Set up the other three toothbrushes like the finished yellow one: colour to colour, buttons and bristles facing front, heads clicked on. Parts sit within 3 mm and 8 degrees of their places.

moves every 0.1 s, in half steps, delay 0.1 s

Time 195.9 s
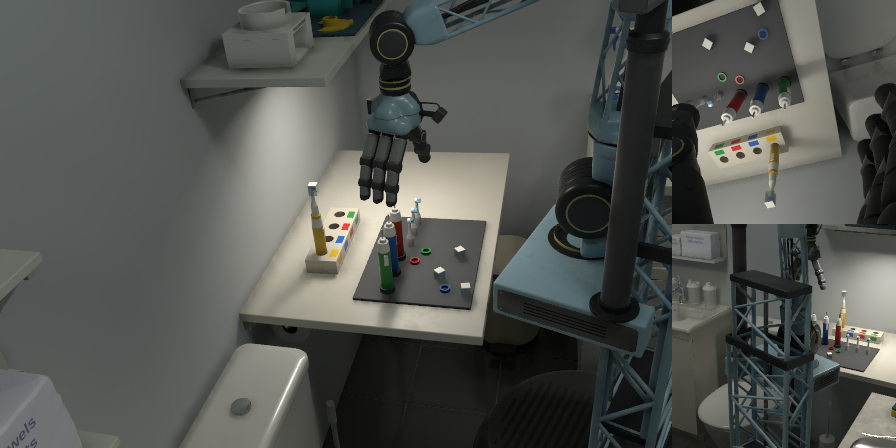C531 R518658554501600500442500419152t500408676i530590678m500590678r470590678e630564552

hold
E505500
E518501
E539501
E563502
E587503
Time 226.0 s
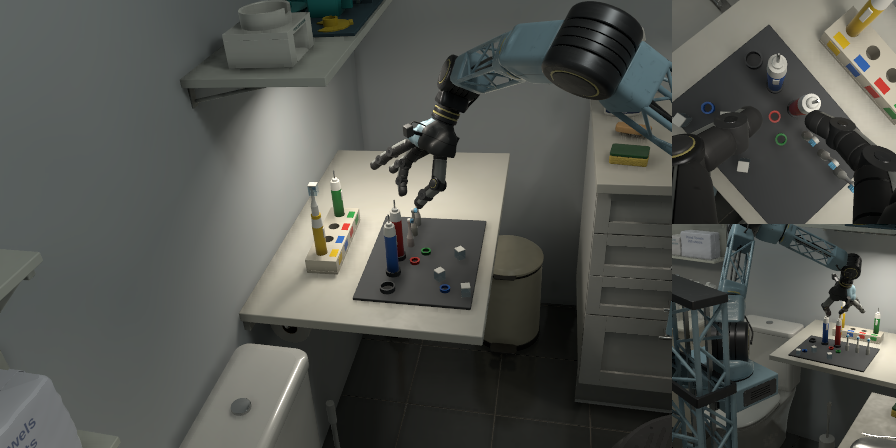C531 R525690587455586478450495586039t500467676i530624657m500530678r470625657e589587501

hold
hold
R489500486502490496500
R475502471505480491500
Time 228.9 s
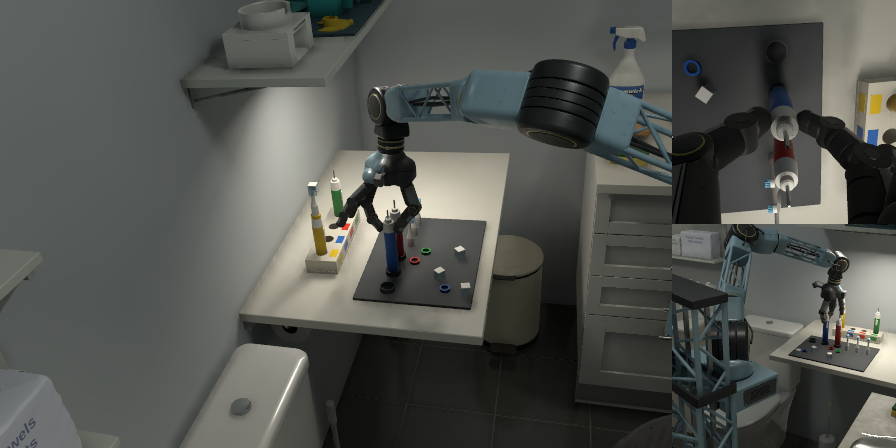C531 R509701578489598486408496538021t500476675i530604671m500521678r470604672e578603495

R462484555500538500500i500493504e476530534
R444482565500546500500e472540545
R426480568501552502500e469546555
R414480565500554503500e470552562
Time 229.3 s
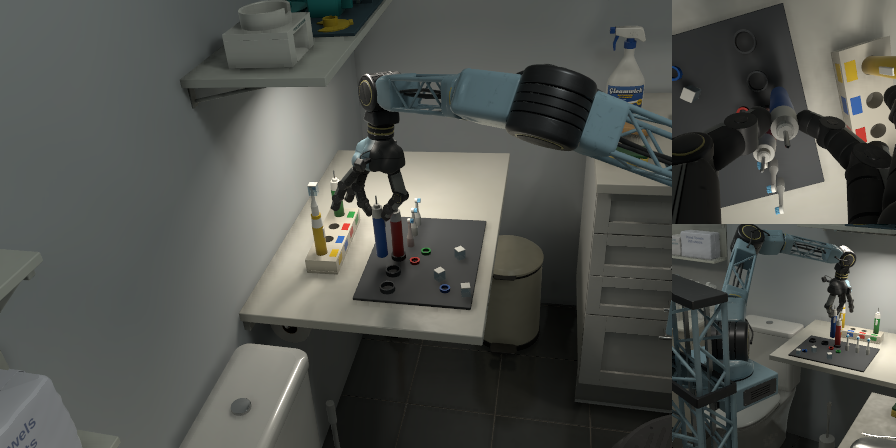C531 R502697588487598489420496560021t500476675i530596676m500521678r470598676e574608501

R406478562500552503500e471554574
R406480562500548503500e475556581
R412488557500538503500e481554586
R425500547500528503500e487550584
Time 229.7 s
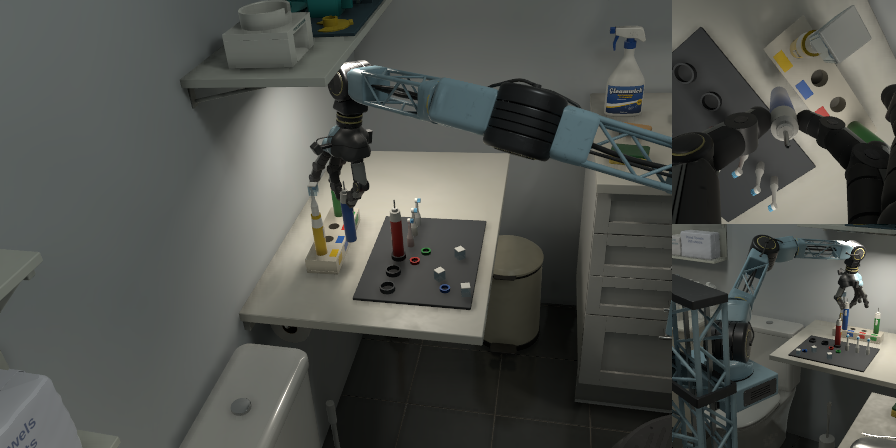C531 R483692601484599494447496585021t500476675i530595676m500521678r470597676e568620517

R446510535e494540566
R466516522
R485510510501500504500
hold
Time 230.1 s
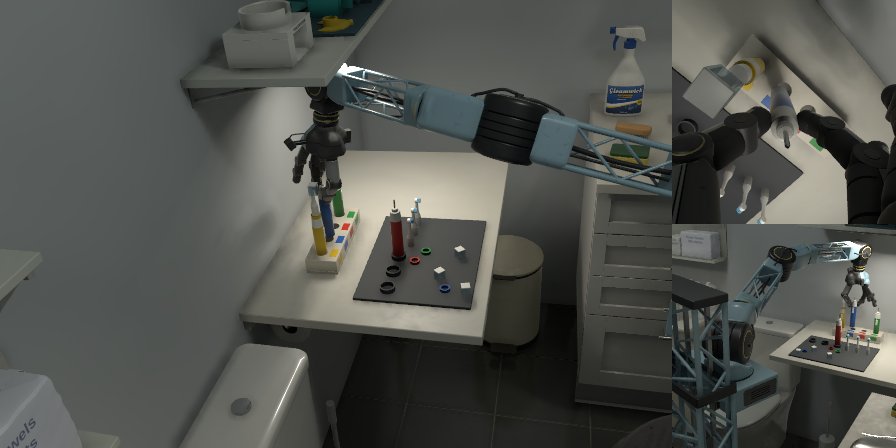C531 R471694609484599496458496591021t500477675i530595676m500521678r470597676e566629532

R500496500
hold
hold
R500502500502500499500
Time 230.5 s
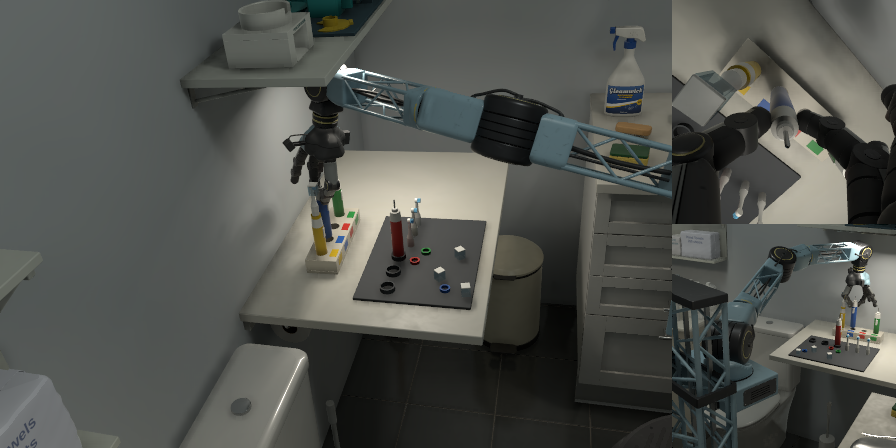C531 R470694609482598497458495591021t500477675i530595676m500521678r470597676e566629532

R503502500504500499500
R501508502
R502508499
R500510500
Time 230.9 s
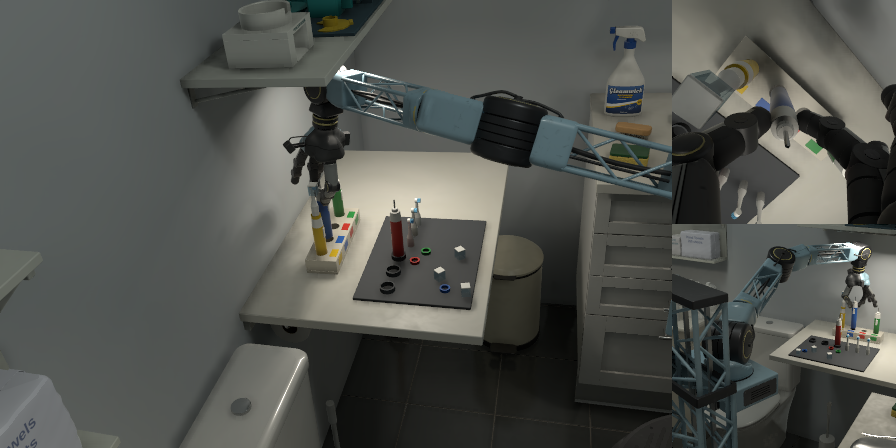C531 R470695609482598499458494591021t500477675i530595676m500521678r470597676e565630530

R500510500
R500510500
R502512499
R502512499
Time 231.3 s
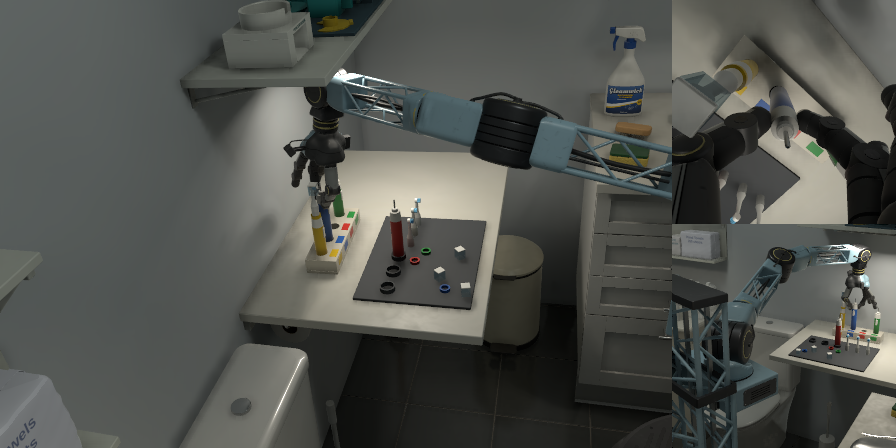C531 R470698610483598499458494591021t500477675i530595676m500521678r470597676e565631530

R500510500
R500510500
R500510500
R500510500
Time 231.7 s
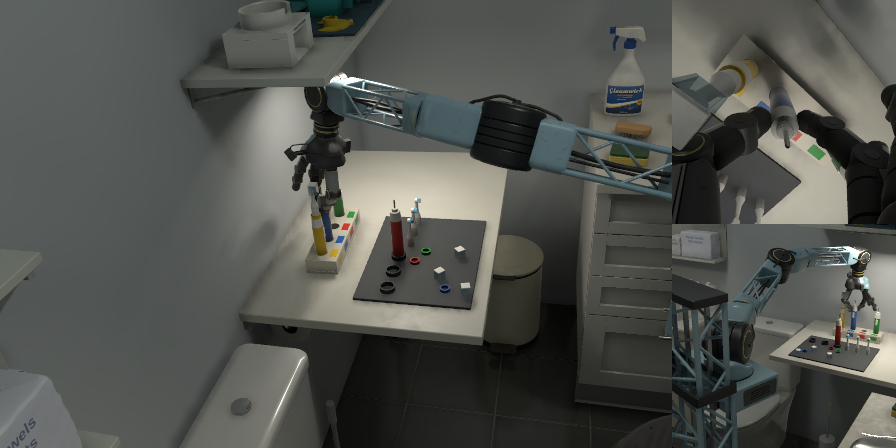C531 R470700609482598499458494591021t500477675i530595676m500521678r470597676e565631530

R501510502
R501512502
R500512500
R500512500
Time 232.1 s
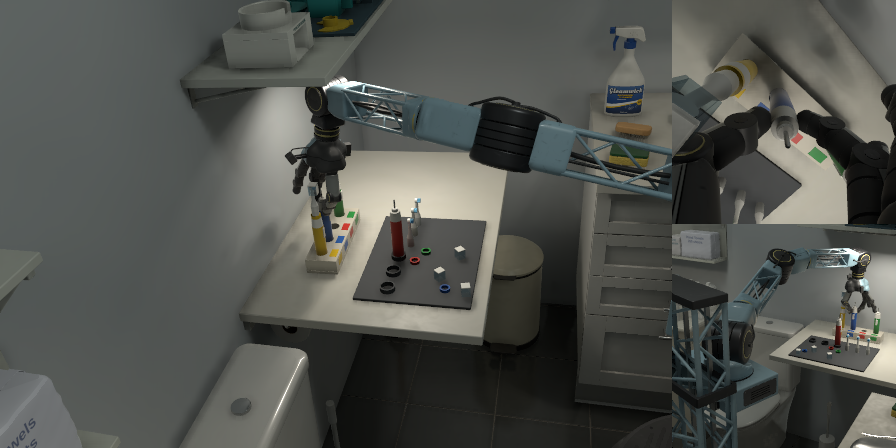C531 R470703610482598499458494591021t500477675i530595676m500521678r470597676e564632529

R500510500
R502510499e496508495
R500508500e498508497
R500498500
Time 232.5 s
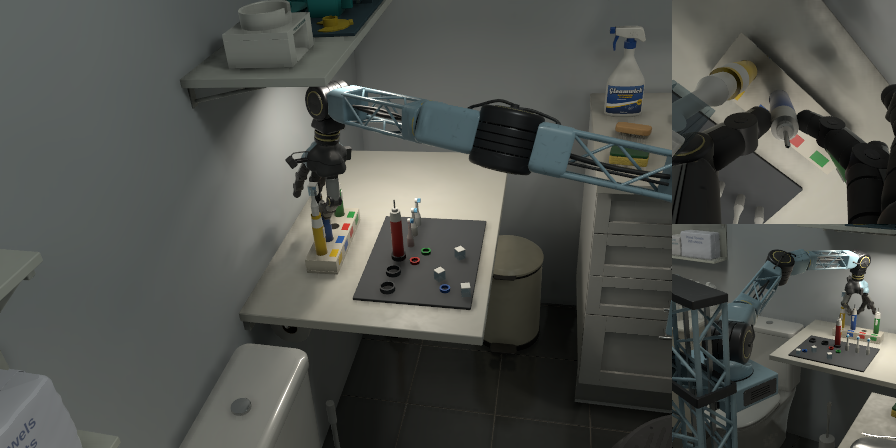C531 R470705609483598498458494591021t500477675i530595676m500521678r470597676e564633529

hold
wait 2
R501500502
hold
Rt500511497m500484494
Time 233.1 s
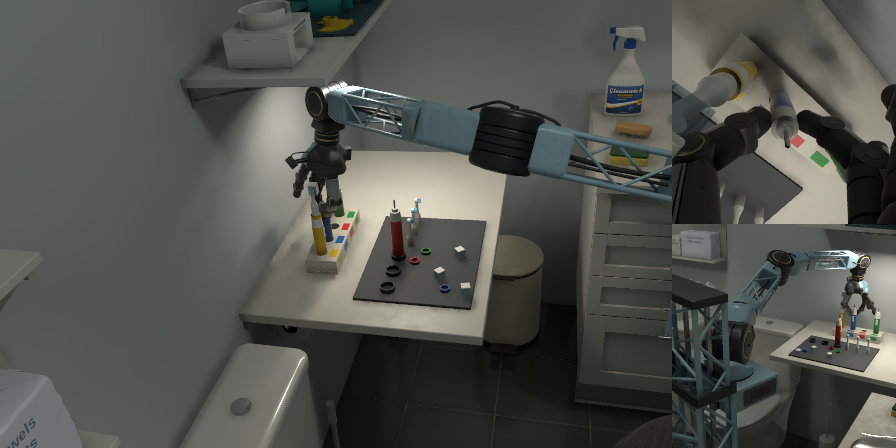C531 R470705609483598499458494591021t500477675i530595676m500521678r470597676e564634529

Rt500505499m500492498
Rt500499500m500500501
Rm500501500
Rt500499500
Rt500499500m500501499
Rt500498500m500501500
Rt500495500m500504500
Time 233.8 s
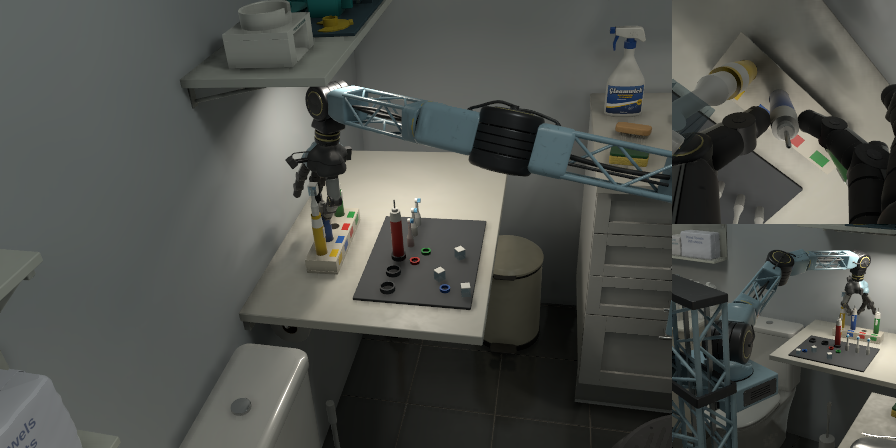C531 R470705609483598499458494591026t500474676i530595676m500523678r470597676e564634529

hold
Rt500498500i500505497r500505497
Ri500517491r500515491
Ri500517491r500520487
Ri500516490
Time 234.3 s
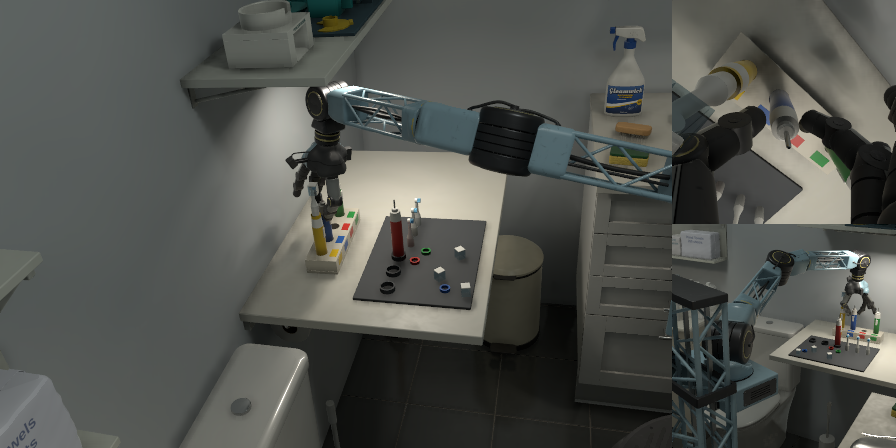C531 R470705609483598499458494591032t500471676i530600674m500527679r470602673e564634529

Ri500510492r500514490
Rr500509493
Ri500507494r500507495
R511484504t500496500m500504500
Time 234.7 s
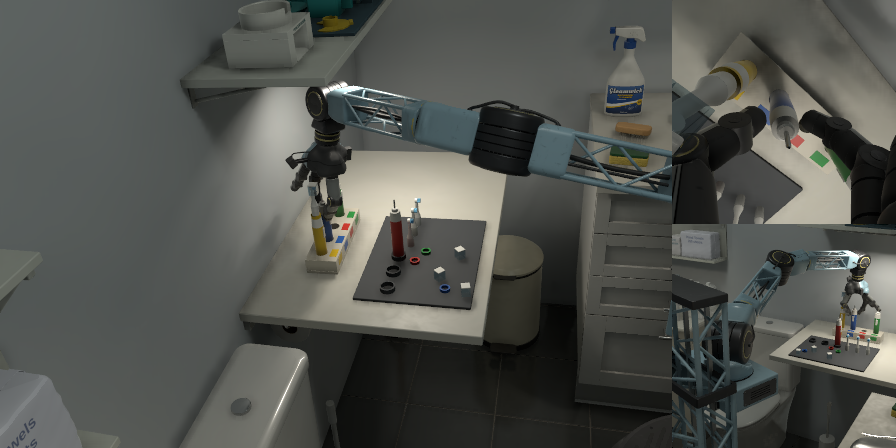C531 R470705609483598499458494591032t500471676i530613667m500527679r470621660e564634529

R526462513i500507494
R539444517
R545442518500498500500r500501499
R554450516497490502500i500506495
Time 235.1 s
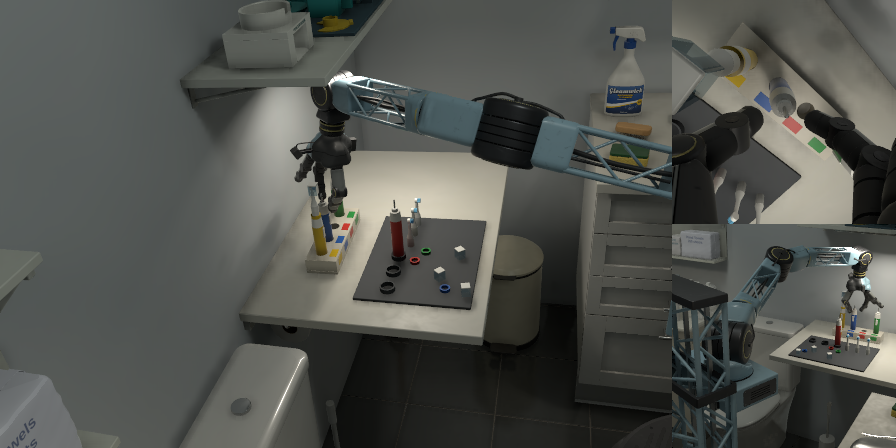C531 R475699612482598499458494591039t500468676i530614666m500530679r470623658e566628528

R565460515493480508500
R581472510490468513500r500502498e527436492
R594480502487456516500i500506495e533432500
R599492493484448518500e536434517
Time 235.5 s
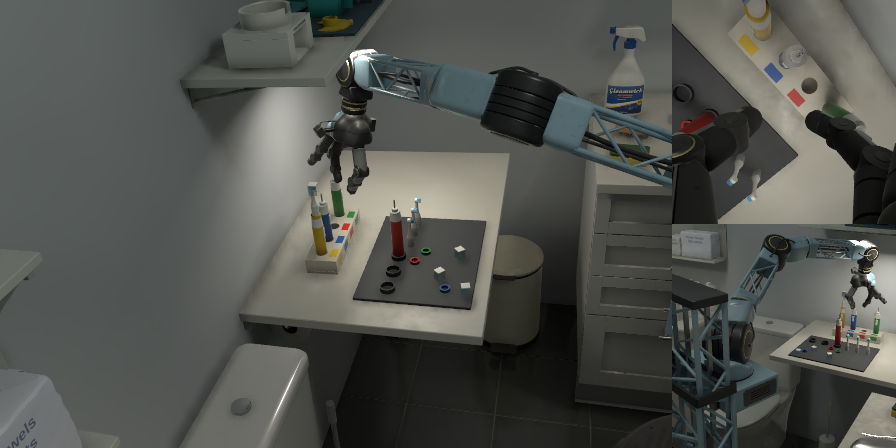C531 R488690614477597492447494584040t500467676i530616665m500531679r470623659e570616526

R602498491479444519500e538442539
R600502488477446516500i500505496e533458548
R597502487479452512500i500505496r500503497e528468549
R581504487482464506500i500505496e521478537
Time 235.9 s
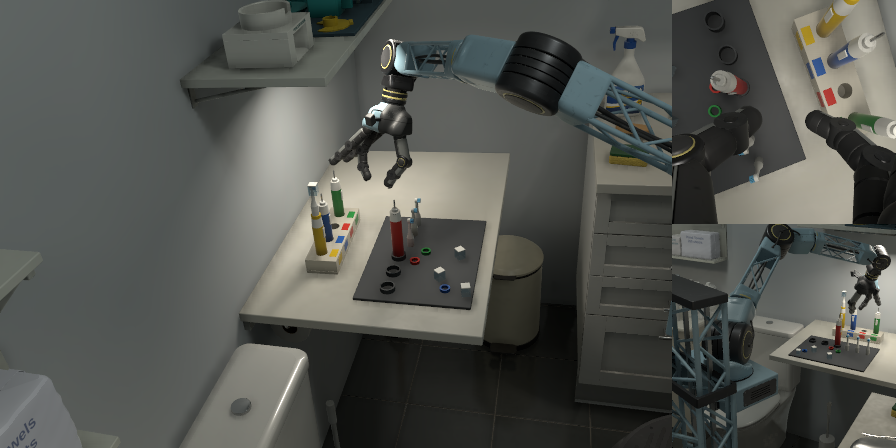C531 R509689612471591470420494559040t500467676i530619662m500531679r470623659e578603531

R563502489488478501500i500504496e515486522
R535502493494490499500e506494508
Ri500503497
R503500500i500505496
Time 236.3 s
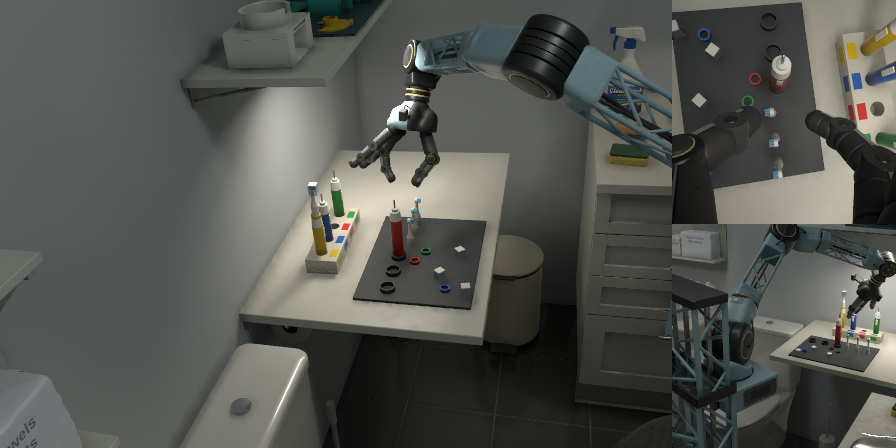C531 R522689609474587457410495544040t500467676i530621660m500531679r470622659e582599535

R501500502499500498500
Ri500503497
R497504492502506499500
R491512479505516496500
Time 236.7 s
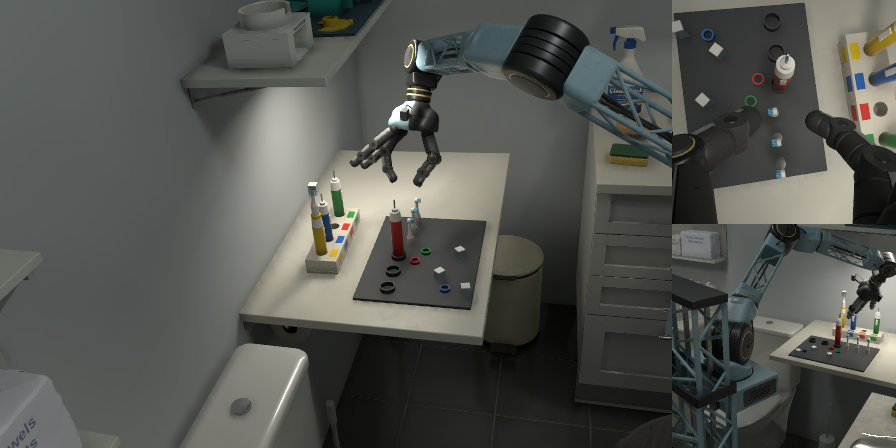C531 R522689609475586457410496544040t500467676i530625657m500531679r470622659e582599536

R489518463508532494500
R487522457514548492500e496484401
R485522456516558488500e494492383
R484522454514562486500e494502380
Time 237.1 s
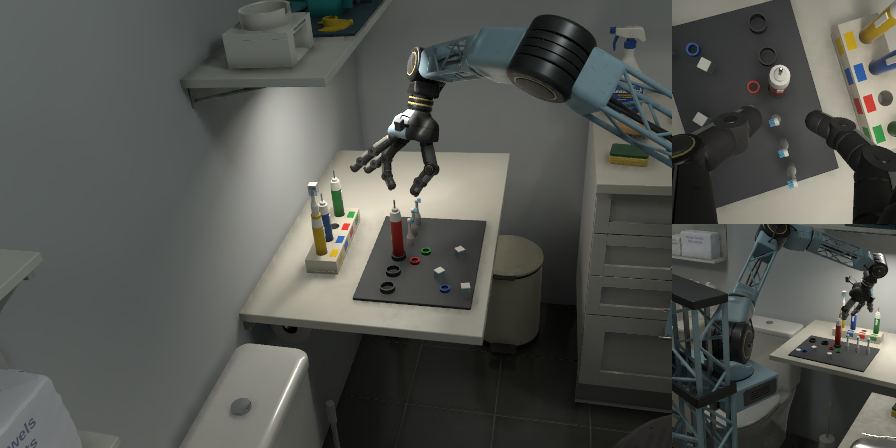C531 R520693604470590467422496562040t500467676i530625657m500531679r470622659e581597523

R483522460513560484500e493514388
R482522464512556486500e489526399
R480524472507546487500e485534423
R482526481505534491500
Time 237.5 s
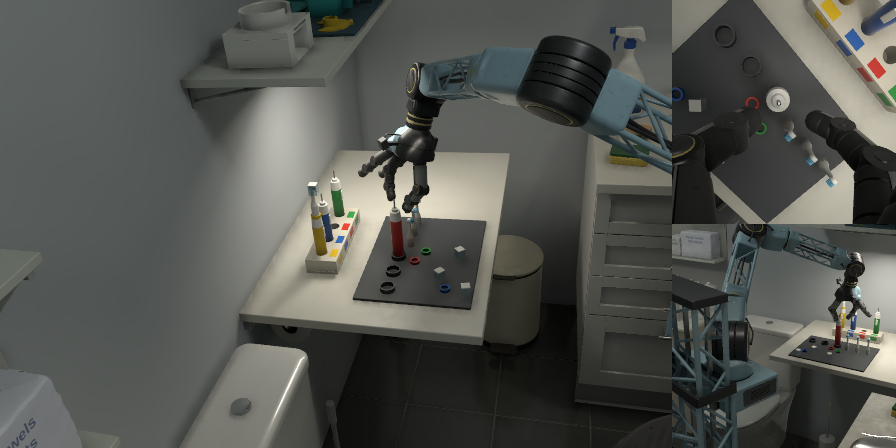C531 R517698596470595489454496589040t500467676i530625657m500531679r470622659e580599501

R488528491503518495500
R495528497502506496500t500501500m500498500r500502498
R500522500t500504500m500495500
R501510502500500500500t500508500m500491500
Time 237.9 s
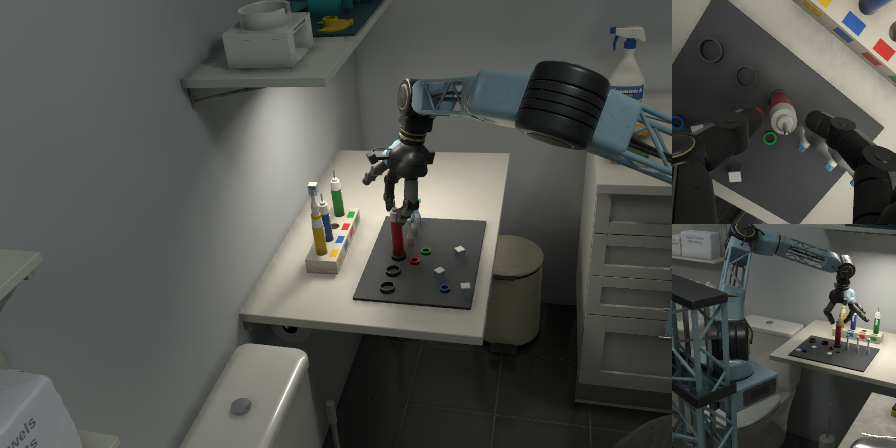C531 R514703593474596496469496595040t500467676i530625657m500531679r470622659e577605494

Rt500511500m500494500
Rt500505500m500494500
Rt500505500m500495500
R500500500t500502499i500499501m500494498
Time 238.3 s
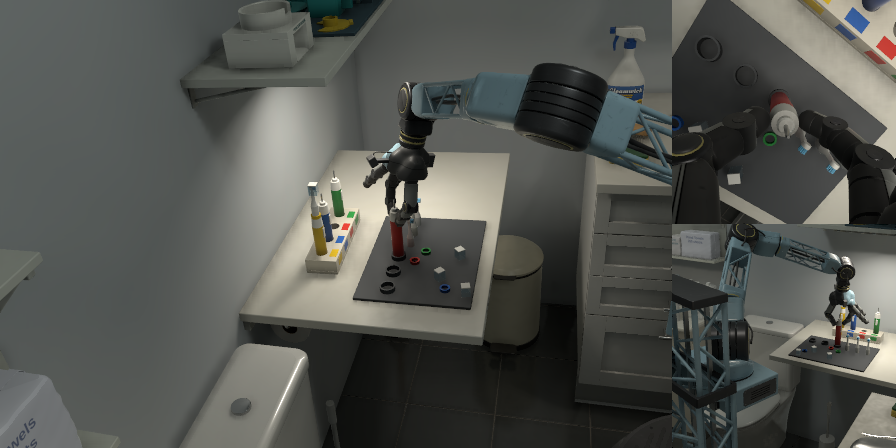C531 R515705593474596496469496595024t500476676i530625657m500523679r470621660e577605495

Rt500507498i500494505m500488496r500499500
Rt500511496i500493506m500483493r500496503
Ri500493506m500483493r500493506
Rt500512495i500492506m500482493r500494505
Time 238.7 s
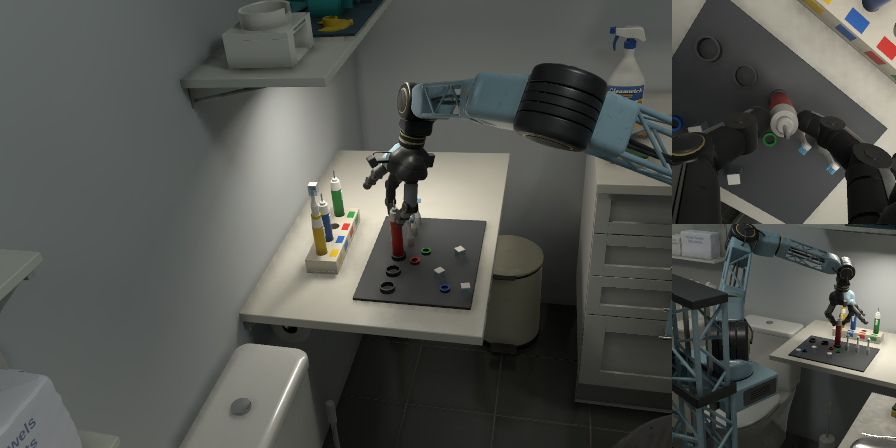C531 R514705593474596496469496595021t500476676i530621660m500521678r470617663e577605495

Rt500512496i500492506r500495503
Ri500492506r500496503
Ri500492505r500498502
R500486500i500492505
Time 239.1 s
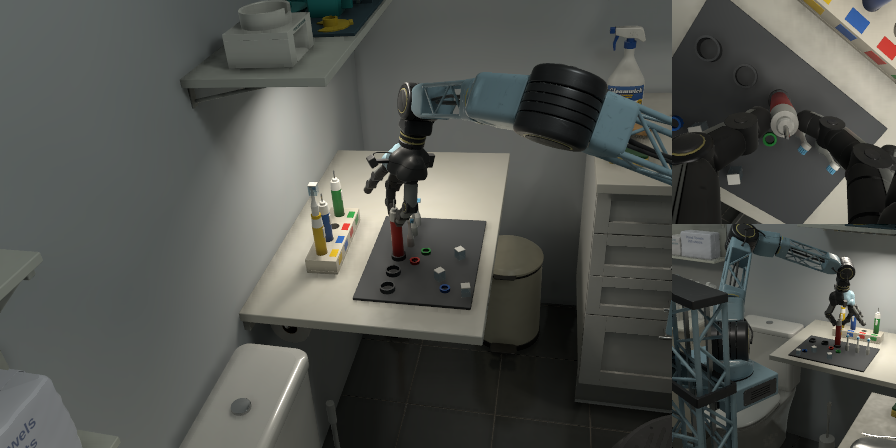C531 R514705593474597496469496595020t500477676i530612667m500521678r470607671e577605495

R500468500i500492505
R491462507500506500500i500492505r500498501e503496498
R478470517500516500500r500496502
R462480530500534500500
